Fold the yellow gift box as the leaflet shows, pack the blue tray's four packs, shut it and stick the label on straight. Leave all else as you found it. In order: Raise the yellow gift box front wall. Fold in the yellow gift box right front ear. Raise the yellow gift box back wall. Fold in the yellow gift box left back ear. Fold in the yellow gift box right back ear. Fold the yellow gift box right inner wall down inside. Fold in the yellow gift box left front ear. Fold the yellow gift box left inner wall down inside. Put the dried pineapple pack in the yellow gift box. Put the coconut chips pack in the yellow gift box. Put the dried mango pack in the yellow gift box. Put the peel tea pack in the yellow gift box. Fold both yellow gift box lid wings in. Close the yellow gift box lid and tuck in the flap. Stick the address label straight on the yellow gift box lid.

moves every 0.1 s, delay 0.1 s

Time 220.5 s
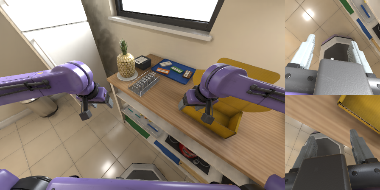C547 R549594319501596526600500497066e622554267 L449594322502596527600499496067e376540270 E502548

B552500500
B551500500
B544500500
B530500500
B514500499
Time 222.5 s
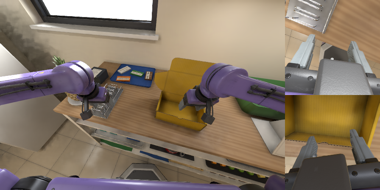C548 R550595318501597526600500496066e623554259 L450595322502597526600499496067e378540270 E502548

B500500414
B500500415
B500500415
B500500417
B500500419
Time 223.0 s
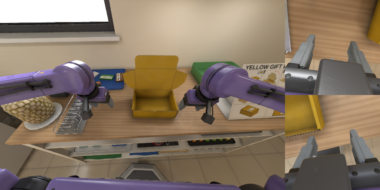C548 R550595318501597526600500496066e623554259 L450595322502597526600499496067e378540270 E502548

B500500423
B500500427
B500500432
B500500438
B500500444
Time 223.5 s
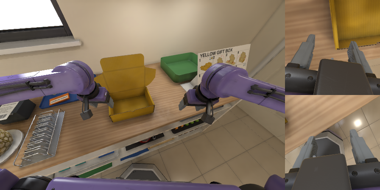C548 R550595318501597526600500496066e622554260 L450595322502597526600499496067e377540269 E502548

B500500450
L499499499 B500500457
B500500465
R499500500 B500500473
B500500481
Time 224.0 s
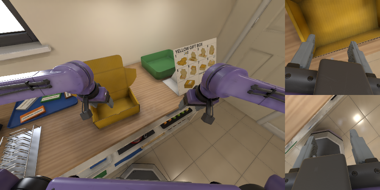C548 R550595318501597526600500496066e622554262 L450595322502597526600499496067e376540267 E502548

L499501500 B500500490
R499500501500499500500
hold
L499500500
hold
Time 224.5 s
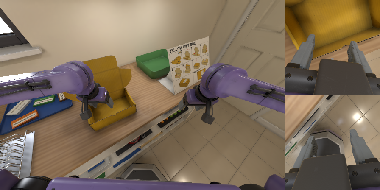C548 R549595318501597526600500497066e621553263 L450595322502597526600499496067e376540266 E502548

hold
E502500
E517500
E545498
E578496
E604494
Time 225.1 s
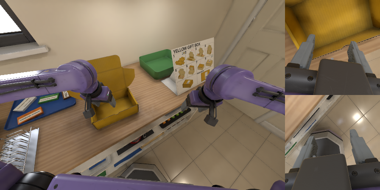C547 R558595312504597525599500487066e624554251 L458595326504597526599499486067e379540277 E508548

E612494
E600494
E570496
hold
hold
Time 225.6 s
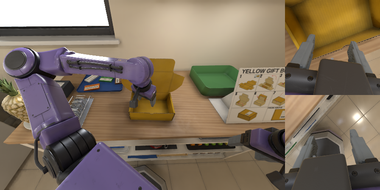C546 R587595273515597521581500441066e616554187 L507595332516597521580499441067e414540327 E536546

hold
hold
hold
hold
L482500501500494500500e484516500
L463501502499487500500e469537500
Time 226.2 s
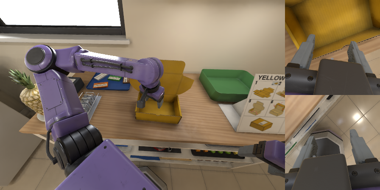C546 R589595270516597520579500438066e614554183 L509595332516597520579499439067e416541330 E538546

L444501504499481500500e456558498
L434502506499477500500e455572494
L434502511499475500500e459573488
L438502516499474500500
L444502522499474501500
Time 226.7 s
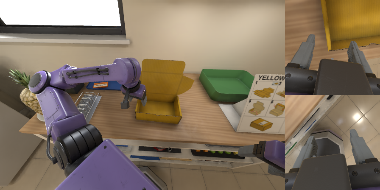C546 R589595270516597520579500438066e614554183 L485596335511597523594497466067e399569327 E538546

L449502527498474501500
L454502531498473501500e485532482
L458502534498473501500
L461502536499473501500
L463501538499473501500e490505487
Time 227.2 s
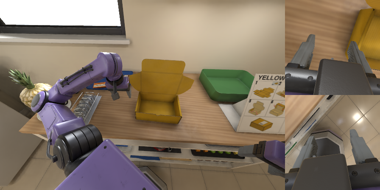C546 R589595270516597520579500438066e614554183 L466596347503597523600496502067e393583320 E538546

L464501539499473501500e491501489
L465502540499473501500e494495492
L466502541499474500500e494493493
L467502542499474500500e498495498
L469501543499474500500
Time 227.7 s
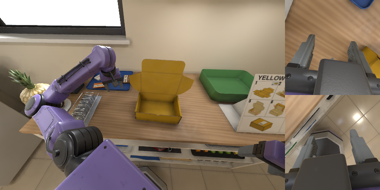C546 R589595270516597520579500438066e614554183 L452597364495598520592497538067e390582316 E538546

L471501545499474500500
L474501547499474500500
L476501549500474500500
L479501551500473500500
L481502553500473500500
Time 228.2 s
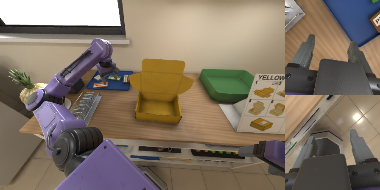C546 R589595270516597520579500438066e614554183 L442597383489598515572498569067e393578321 E538546

L485502556499474500500
L488501559499474500500
L492501561500474500500
L494502562500474501500
L495509563500474501500
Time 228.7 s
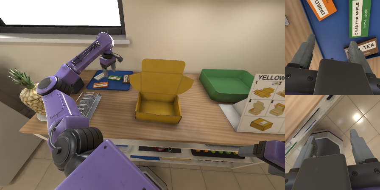C546 R589595270516597520579500438066e614554183 L437598407485599507542500591067e406568333 E538546

L496518559501476500500
L497532543501483500500
L498541525502490500500
L498533511
L499519504
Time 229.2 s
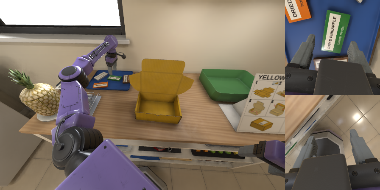C546 R589595270516597520579500438066e614554183 L436610423483599503520501598067e421565341 E538546

hold
hold
hold
hold
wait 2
L501500500
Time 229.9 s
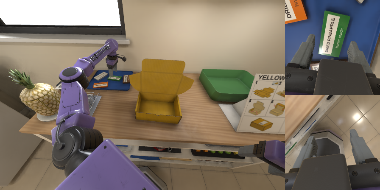C546 R589595270516597520579500438066e614554183 L436612423483599504520500598067e420566341 E538546

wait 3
L502514500500501500500
L503528501500502500500
L502536501
L501533501
L500522500
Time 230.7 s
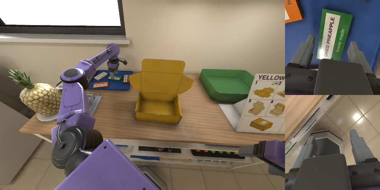C546 R589595270516597520579500438066e614554183 L437621423483599504522500598067e420568341 E538546

L500511500
hold
hold
L501500500
L501500500500500500488
hold
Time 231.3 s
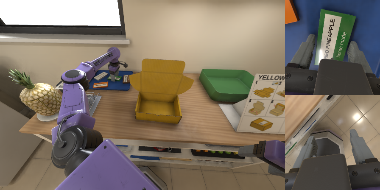C546 R589595270516597520579500438066e614554183 L437624424483599504522500598061e420569341 E538546

hold
L500500500500500500495
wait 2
L500497500
L500482499500501500500
L501465496500502500500
L506452483500507500500e485492492
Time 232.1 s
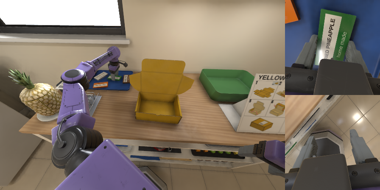C546 R589595270516597520579500438066e614554183 L437620423483599504523500597057e420568341 E538546

L512448468500512501500
L516451455500517501500
L519456447499520500500
L521465441499523500500
L523474438498524500500
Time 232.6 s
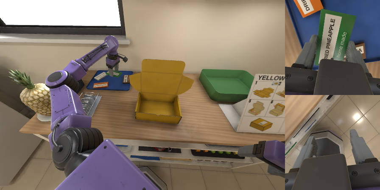C546 R589595270516597520579500438066e614554183 L443601406485598509544499590057e407568334 E538546

L524483435498525501500
L524490434498525501500
L524495434499526501500
L524498434499526500500
L525499433499526500500
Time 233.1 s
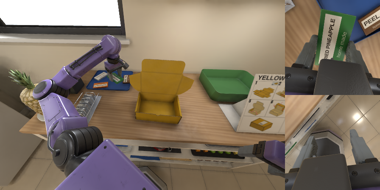C546 R589595270516597520579500438066e614554183 L453596380488598514573499568057e397574326 E538546

L525500433498526500500
L526501434498526500500
L528501435498526500500
L534501439499525500500
L542502444499525500500
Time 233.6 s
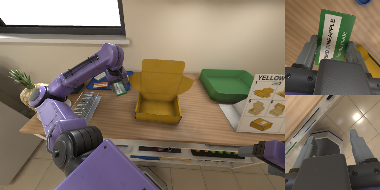C546 R589595270516597520579500438066e614554183 L464596354494598517593500538057e395577323 E538546

L553503454499523500500
L562505465499521500500
L568505478499518500500e546460534
L572506488499515499500
L574506494499513499500
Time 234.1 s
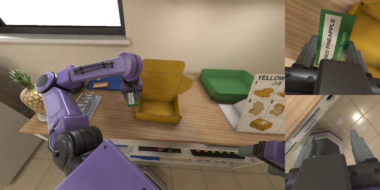C546 R589595270516597520579500438066e614554183 L488597340497598517599501511057e408563334 E538546

L575506497500512498500
L575506497500512499500
L574506498500512498500e567485519
L570506498500511499500e564492515
L561505498500510498500
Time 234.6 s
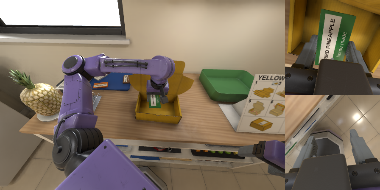C546 R589595270516597520579500438066e614554183 L518600340500598517600501494057e435553343 E538546

L542504498
L523502499
hold
L502500500
hold
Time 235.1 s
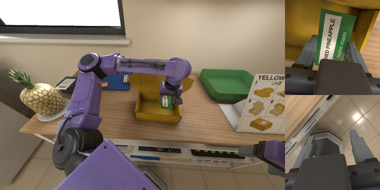C546 R589595270516597520579500438066e614554183 L529601339502598517599500489057e445553345 E538546

hold
L499517498500501501500
L498534496e501516505
L498551496500502500500e500525507
L499557498e500528507
L499551499e499526506
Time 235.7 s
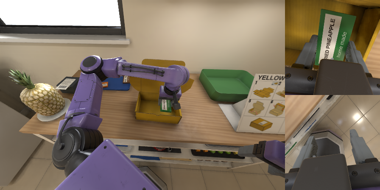C546 R589595270516597520579500438066e614554183 L528612338502598517599500488057e445559346 E538546

L500540499e502520504
L500524499e502513502
L500512500500500500514
L499504500500500500510
hold
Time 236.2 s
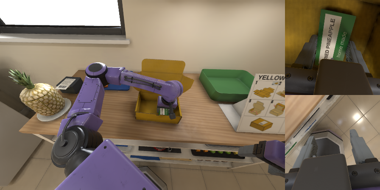C546 R589595270516597520579500438066e614554183 L528625338502598517599500487071e445564347 E538546

hold
hold
hold
L500482500
L500464500
L501445500e498475495
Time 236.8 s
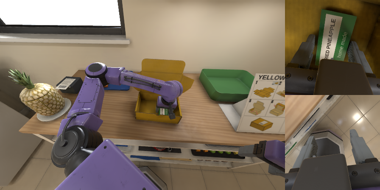C546 R589595270516597520579500438066e614554183 L528622338502598517599500487067e445562347 E538546

L498438499e497472493
L484442500e484477492
L467453501501501500500e467484490
L449470502501502500500e449498489
L437484502502503500500e437509486
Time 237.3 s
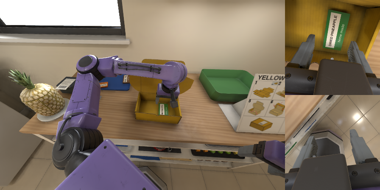C546 R588595270516597520579500438066e614554183 L522600338503598518599499487067e436554344 E538546

L430493502502504500500e431518481
L428497502502504500500e428526475
L428498502502504500500e430533469
L428499503502503500500
L429499507502503500500
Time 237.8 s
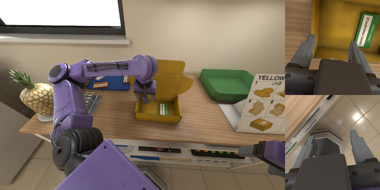C546 R589595270516597520579500438066e614554183 L494597339506598521598498481067e407565333 E538546

L430499512502504500500
L433499521503505500500
L437500530503505500500
L442501540504505500500
L447502548504506500500
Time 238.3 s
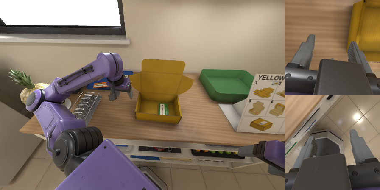C546 R589595270516597520579500438066e614554183 L467596347509597524597497475067e389584315 E538546

L451503554504506500500
L455503557504506500500
L457503559505506500500
L458503559505506500500
L458503560505506499500
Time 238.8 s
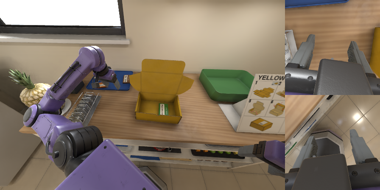C546 R589595270516597520579500438066e614554183 L448596369513595528594497466067e388592310 E538546

L458503560505507499500
L458503560506507499500e508508510
L458505559506507499500
L459507559506506499500e506495512
L459511559505506499500
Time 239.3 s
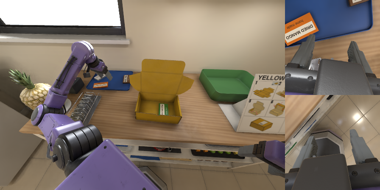C546 R589595270516597520579500438066e614554183 L431598394518593532590497456067e391594314 E538546

L459514559505506499500
L459518558506506499500
L460521557506506499500
L461524556506506499500
L463524552505505500500
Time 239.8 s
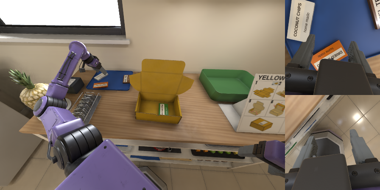C546 R589595270516597520579500438066e614554183 L416604417524590535585497448067e394584321 E538546

L466521545505504500500
L475513531
hold
L493501507
L497500502502500501500
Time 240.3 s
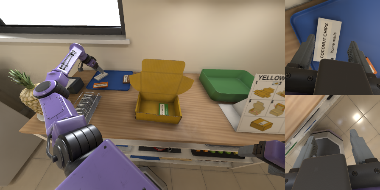C546 R589595270516597520579500438066e614554183 L406611431527589537583499444067e399573328 E538546

hold
hold
hold
L498515499500499500500
L497529498
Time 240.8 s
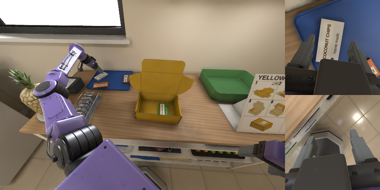C546 R589595270516597520579500438066e614554183 L405611431527588539583500444067e399574327 E538546

L496537498
L497534499500499500500
L498522500
L499511500
L500504499
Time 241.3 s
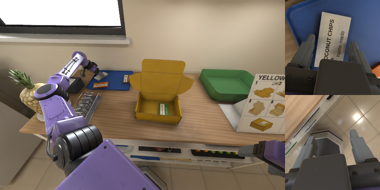C546 R589595270516597520579500438066e614554183 L404623431526588539583500445067e398577326 E538546

hold
hold
L500500500500500500487
hold
hold
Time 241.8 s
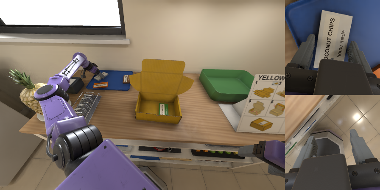C546 R589595270516597520579500438066e614554183 L404623431526588539584500445057e398577326 E538546

hold
L500497500
L500482500500500500496
L500465500
L501447500
L503437497
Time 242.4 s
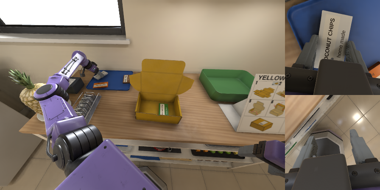C546 R589595270516597520579500438066e614554183 L404617431526588539583500445056e398575326 E538546

L510437488500499500500
L518443476500498500500
L526456463500496501500e485525484
L532466454500495501500e484531480
L535475447500494501500e486533480
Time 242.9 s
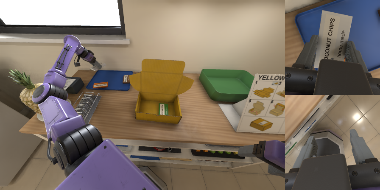C546 R589595270516597520579500438066e614554183 L411595423525588540585500447056e395580323 E538546

L538479444499493500500
L539481443499493500500
L540482444499494499500
L540483444499494500500
L541484443499494500500
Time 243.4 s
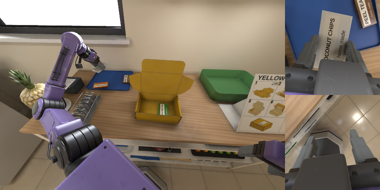C546 R589595270516597520579500438066e614554183 L426586401520588543590501456056e391590315 E538546

L541484443499494500500
L541484443499494500500
L541484443498494500500
L541484443498494500500
L542484444498494500500
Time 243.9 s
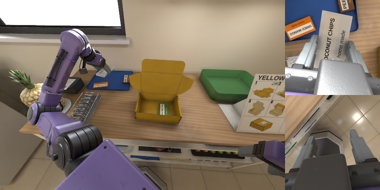C546 R589595270516597520579500438066e614554183 L442579378516588545593501465056e389588312 E538546

L542485444499494500500
L545489446499494499500
L548494448499494499500
L552502453499494500500
L556510458499494500500
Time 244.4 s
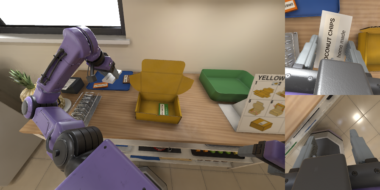C546 R589595270516597520579500438066e614554183 L460574356512588546596500473056e391578318 E538546

L559519466499495500500
L560527474499495500500
L560534482499495499500
L559539488499495499500
L558541491499496499500
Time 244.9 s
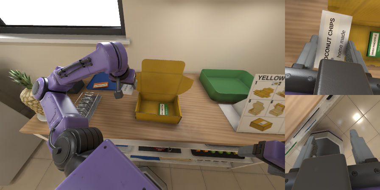C546 R589595270516597520579500438066e614554183 L484582345508588547598501482056e405566332 E538546

L557542493500497499500
L553540494500497499500
L547535495500497499500
L532525496
hold
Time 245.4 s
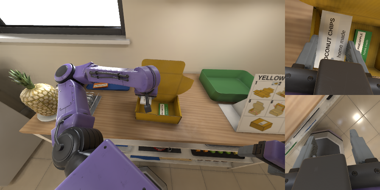C546 R589595270516597520579500438066e614554183 L505598343505588547599501487056e424561342 E538546

L506506498
hold
hold
hold
L500516497500499500500
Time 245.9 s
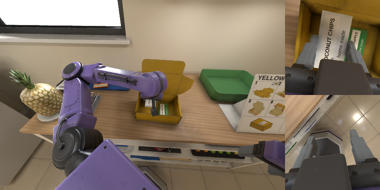C546 R589595270516597520579500438066e614554183 L508600342506588547599500488056e425561343 E538546

L500534495
L500551495500499500500
L500557497
L500551499
L500540499e500521503
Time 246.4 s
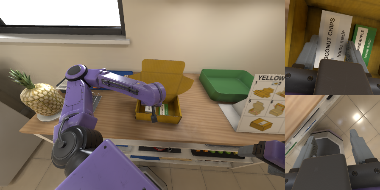C546 R589595270516597520579500438066e614554183 L508616341505588547599501489056e427567344 E538546

L500524499e499514502
L500512499500500500515
L500504500500500500510
hold
hold
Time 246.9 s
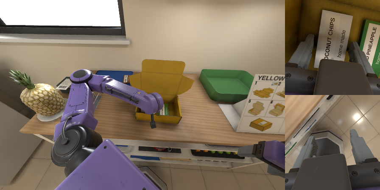C546 R589596270516597520579500438066e614554183 L508624341505588547599500489066e427571345 E538546

hold
hold
L500483500
L500465500
L500445500
L497437501500501500500e494476494
